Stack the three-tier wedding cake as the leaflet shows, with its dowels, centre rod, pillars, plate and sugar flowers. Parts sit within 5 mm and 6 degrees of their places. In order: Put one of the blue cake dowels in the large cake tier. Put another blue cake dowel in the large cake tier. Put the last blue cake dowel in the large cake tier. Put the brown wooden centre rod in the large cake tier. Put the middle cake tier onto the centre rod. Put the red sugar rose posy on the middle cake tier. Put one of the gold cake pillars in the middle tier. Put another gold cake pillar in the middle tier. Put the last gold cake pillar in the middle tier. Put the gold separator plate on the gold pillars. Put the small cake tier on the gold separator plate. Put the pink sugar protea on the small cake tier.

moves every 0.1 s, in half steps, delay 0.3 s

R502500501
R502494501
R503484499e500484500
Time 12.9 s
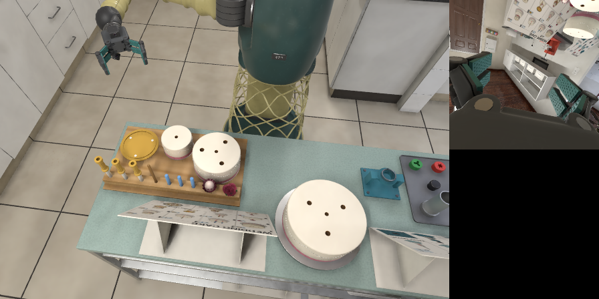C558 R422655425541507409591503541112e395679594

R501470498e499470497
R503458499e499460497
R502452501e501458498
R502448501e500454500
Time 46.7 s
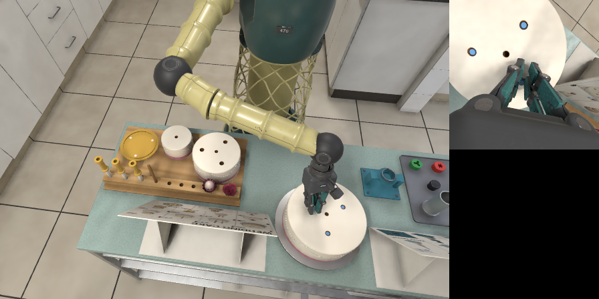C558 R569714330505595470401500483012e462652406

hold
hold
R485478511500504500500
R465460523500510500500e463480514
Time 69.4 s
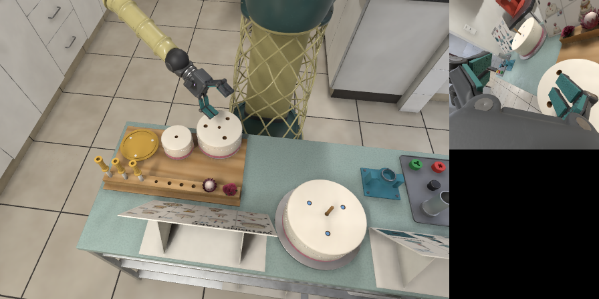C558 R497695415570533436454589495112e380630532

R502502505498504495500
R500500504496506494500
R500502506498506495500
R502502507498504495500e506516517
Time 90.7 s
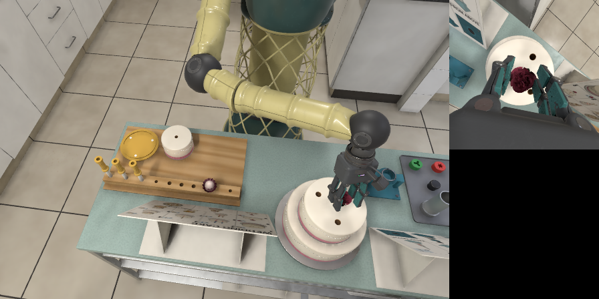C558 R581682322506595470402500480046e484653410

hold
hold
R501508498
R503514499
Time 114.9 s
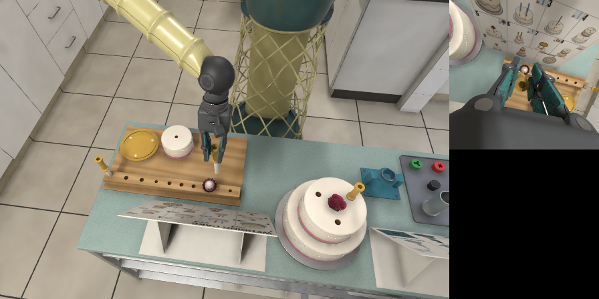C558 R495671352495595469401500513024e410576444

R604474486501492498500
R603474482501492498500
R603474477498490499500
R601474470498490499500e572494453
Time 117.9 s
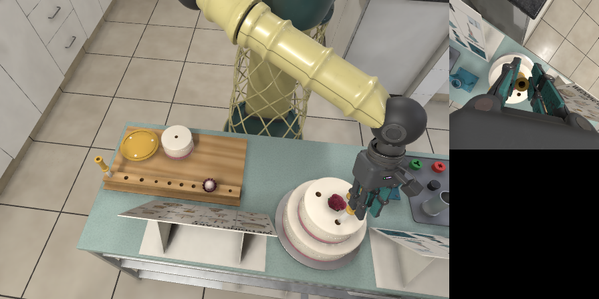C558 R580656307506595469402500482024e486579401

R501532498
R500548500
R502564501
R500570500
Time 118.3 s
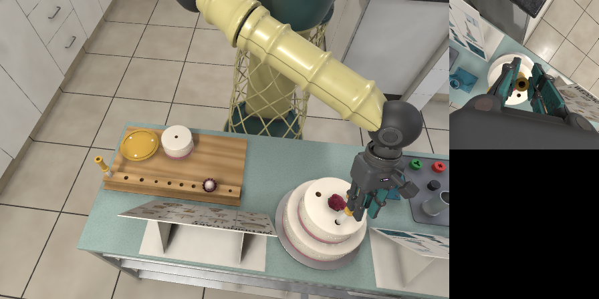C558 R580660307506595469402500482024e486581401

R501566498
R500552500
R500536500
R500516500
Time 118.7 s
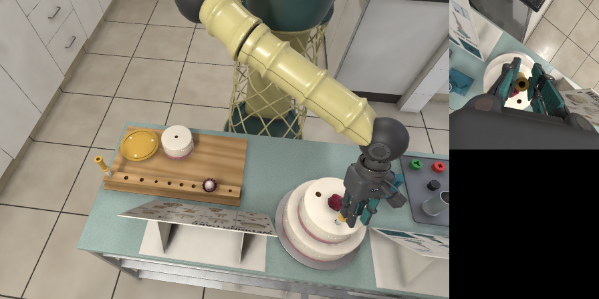C558 R580670307506595469402500482024e487588400

hold
hold
R500500500500500500520
hold
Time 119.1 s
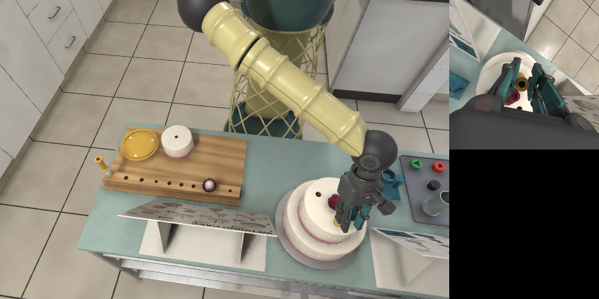C558 R580681307506595469402500482024e488592399

hold
R502498501
hold
hold
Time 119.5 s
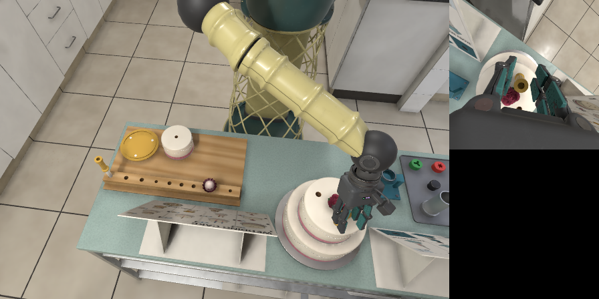C558 R580681306506595469402500482044e488592399

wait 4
R502498501
hold
hold
hold
R499476502496504500500
R493454508490506503500
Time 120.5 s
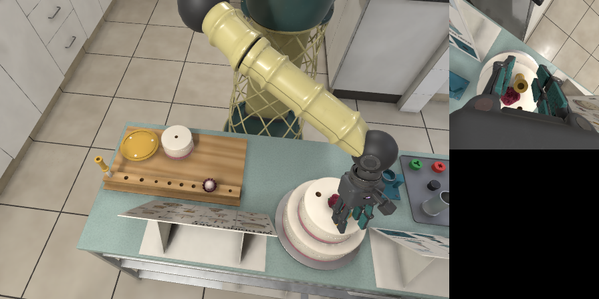C558 R580680306506595469402500482044e488592399

R474458529483512506500e461450513
R453478555476518506500
R437496570474518505500
R429504573474516505500
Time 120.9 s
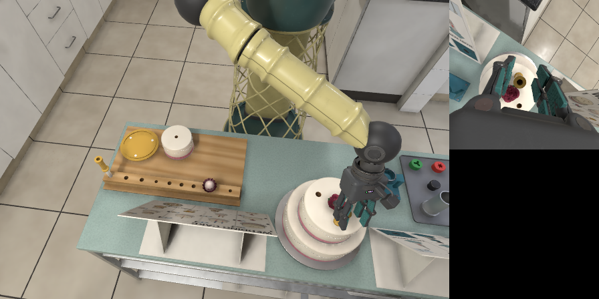C558 R579674308503593464401498485044e487588400

R428512575475512503500e428470526
R426512575478510502500e423488526
R421512572480508501500e420494529
R415512564481506499500e421498532
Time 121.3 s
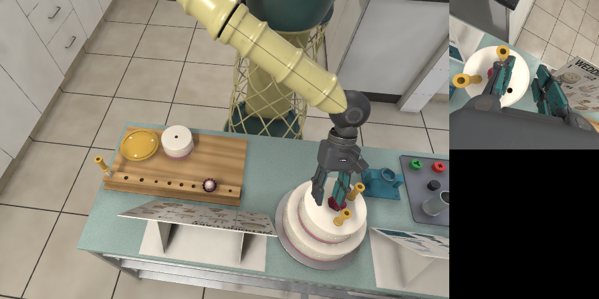C558 R565674323495584446400493499044e473576404

R412512556481506499500e418506535
R406514550481506499500e414514540
R404512543481504499500e413518544
R398514536484504498500e412520550
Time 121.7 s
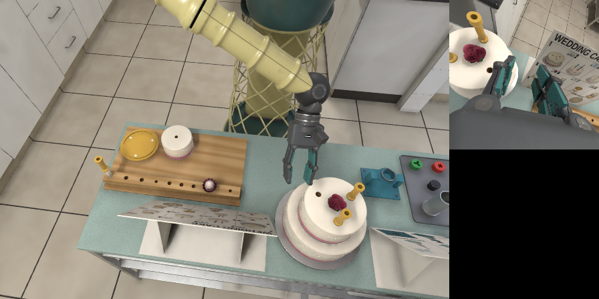C558 R548676338492574433400494505044e456574411

R398514527486504497500e413520554
R398514521486502497500e412524561
R397512516490500498500e412520567
R396516514494498498500e417518571
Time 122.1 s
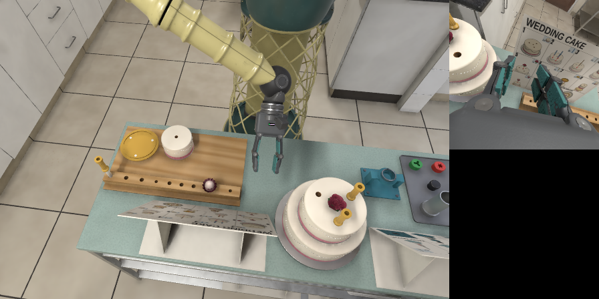C558 R526679346491565424400497509044e437578420

R394514513495498496500e416512579
R396514514498498495500e421510583
R394514513502498494500e429506584
R399512513504498495500e433502586
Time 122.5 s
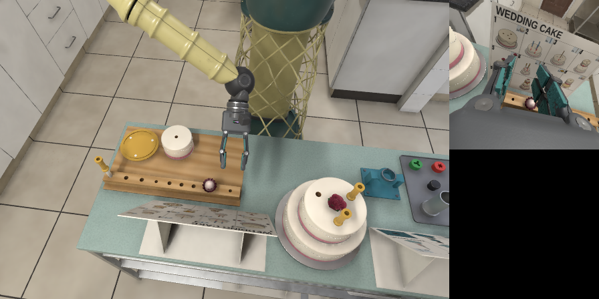C558 R506681349493560420400499509044e417582435

R396512514507498494500
R396514514508500495500
R396514514508500495500e459490574
R397514512510502495500e466488566
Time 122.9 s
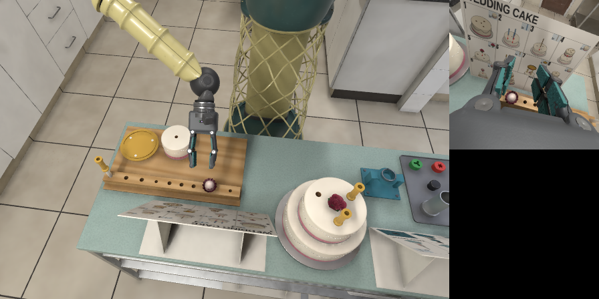C558 R481685353497561421400504507044e402584453

R396514514515502495500e473480560
R398512514517504496500
R396512514517506496500
R399512513519506496500e504448517
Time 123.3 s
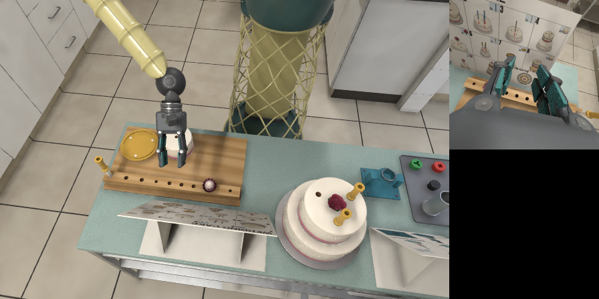C558 R458688355499567426401508508044e392582470

R399514513520508497500e515438499
R397514512522510500500e529426479
R399512513523512500500e543418461
R403512514523512500500e563408436
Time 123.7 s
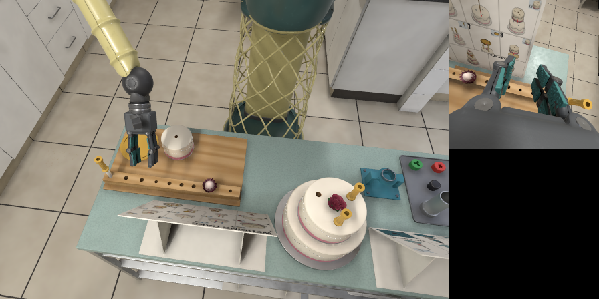C558 R435691358500576435401510512044e390574478

R418508512519512501500e567420431
R433504507516512502500e560442439
R441506508516510502500e542468456
R440512507518512503500e512502481
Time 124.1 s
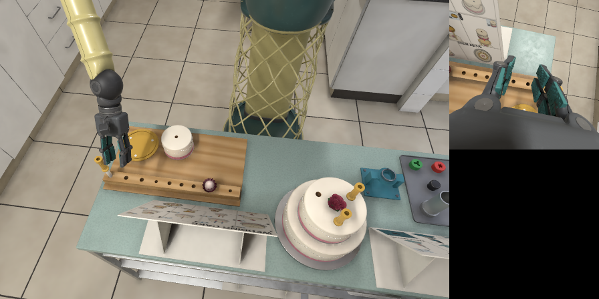C558 R415694361497584446403509520044e398558471

R434530511523516502500e484538496
R438548511523516502500
R465556508516512502500
R490546503510508502500
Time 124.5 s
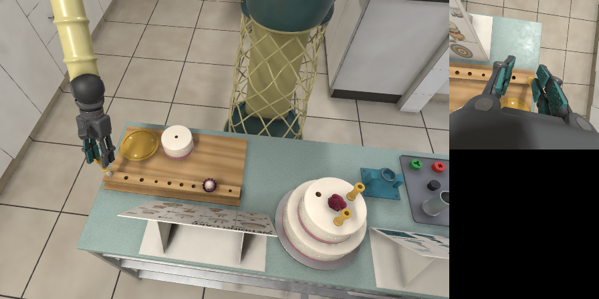C558 R401696363492590457405505529044e405551463

R504522500
hold
hold
hold
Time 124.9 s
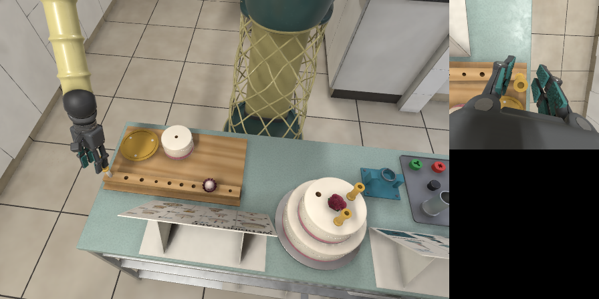C558 R391707364488595470408501538044e403561460

R498500499500500500460
R500500500500500500460
R502498501500500500460
R504498501500500500490
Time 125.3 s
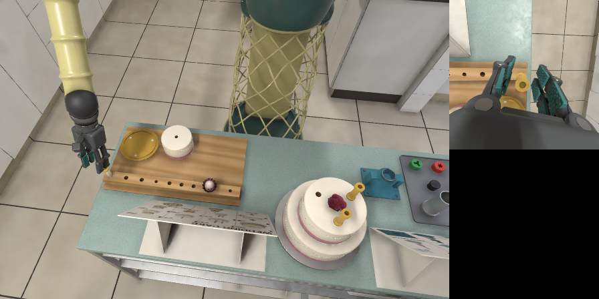C558 R392708364487595470408500539044e403562459

R502498501500500500490
R502498501500500500490
hold
hold
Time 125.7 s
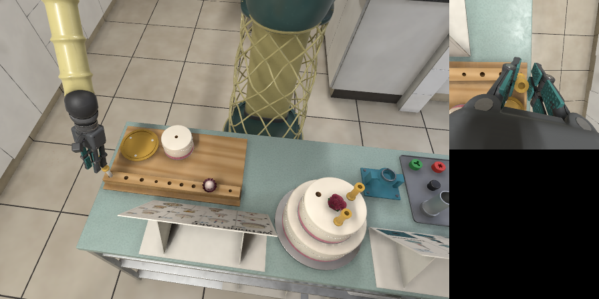C558 R392708364487595470408500539024e403562459

hold
hold
hold
R501474498
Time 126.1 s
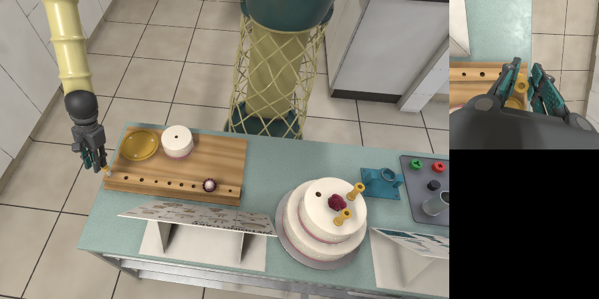C558 R392708364487595470408500539024e403562459

R503446499e498468521
R511428498500498500500
R527428496500496500500
R560444489502492501500
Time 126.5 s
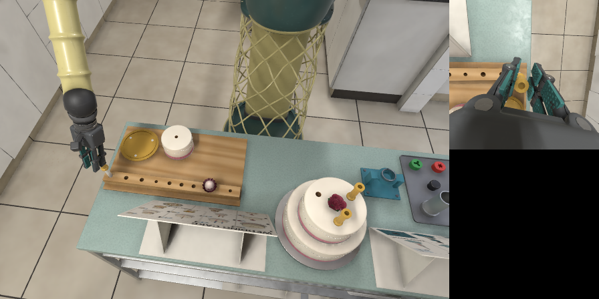C558 R392704364488595470408500539024e403560460

R588464482502492501500e537458476
R603474477502492501500e547460460
R607474477502490501500e547464460
R607474479501490498500e549466461
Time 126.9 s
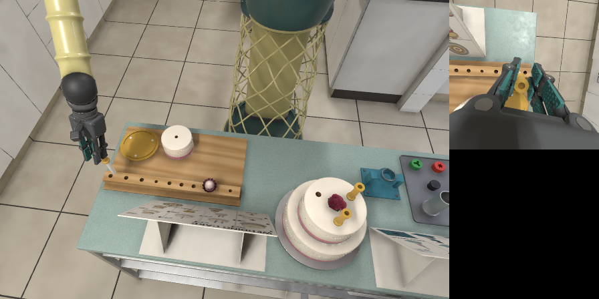C558 R401691362489595469406500535024e404551464

R604476480501490498500
R604476480500490500500
R605476478500492500500
R605476478501492498500e550476465
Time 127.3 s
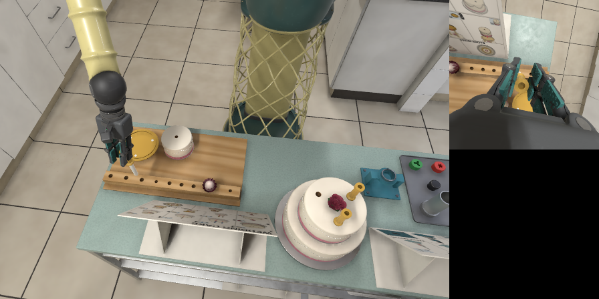C558 R424686358491595469404500528024e415542455

R607476479501490498500e552476466
R605474478500490500500e551478468
R604476480500490500500e550482470
R605476478501490498500e552484471
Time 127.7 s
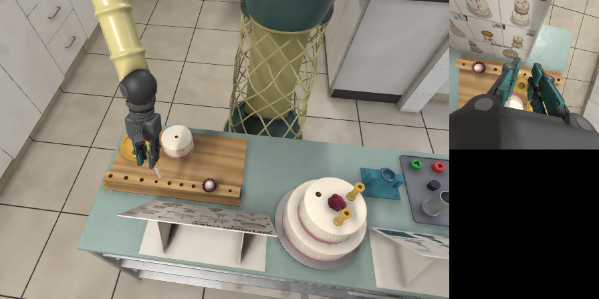C558 R447681353493595469402500522024e427536448

R605476478501492498500
R607474479500492500500
R604476480500490500500
R605476478500490500500e551490474
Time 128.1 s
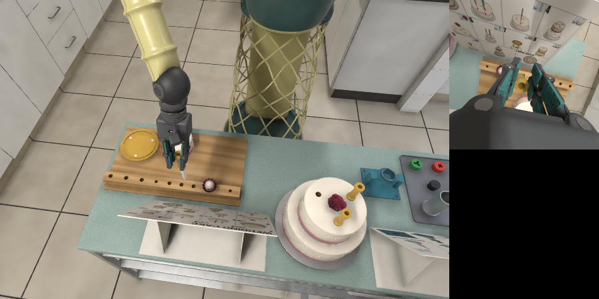C558 R469675348495595469401500515024e439532440

R605476478501490498500e555490474
R605476478501490498500
R605476478498490499500
R604476480498492499500
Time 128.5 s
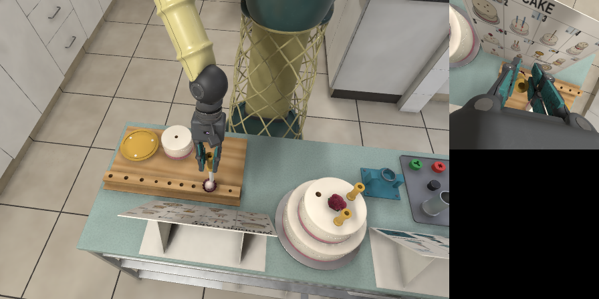C558 R492670344497595469400499508024e451529434

R604476480498492499500e556498477
R605476478500490500500e556500477
R605476478500490500500e556504477
R605476478498490499500e554504478
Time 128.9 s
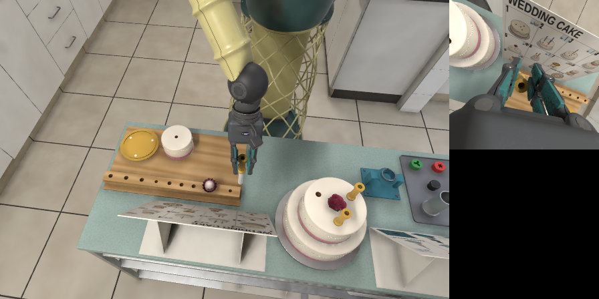C558 R515665339499595468400500501024e462528429

R605476478498490499500e555506478
R604476480499490497500e555508478
R604476480499492497500e555512480
R603476477498492499500e557512481
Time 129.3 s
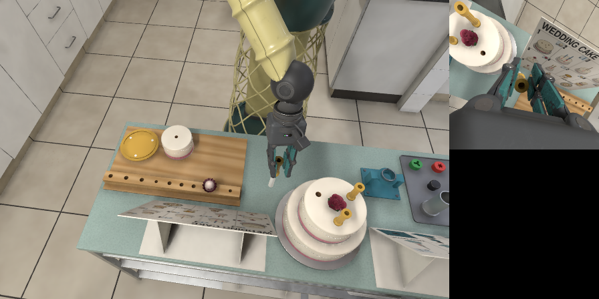C558 R538660334501595468400499494024e475529424

R600480480500490500500e557516479
R579496483498492499500
R555512491498494499500
R526514495
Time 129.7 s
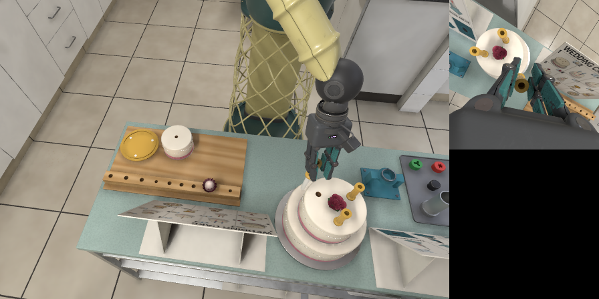C558 R558656330504595468401500488024e488531419

R507504498
hold
R499498502500498500500
hold
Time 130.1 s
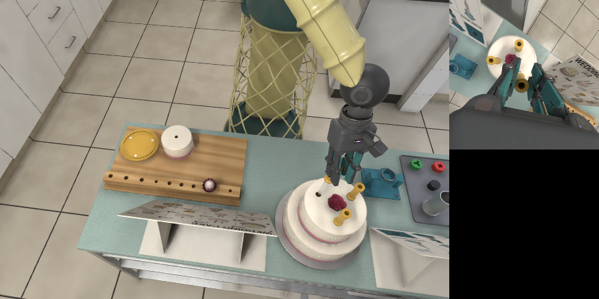C558 R570656328505595468401500484024e496535416

hold
R498510499
R498518499
R498526499
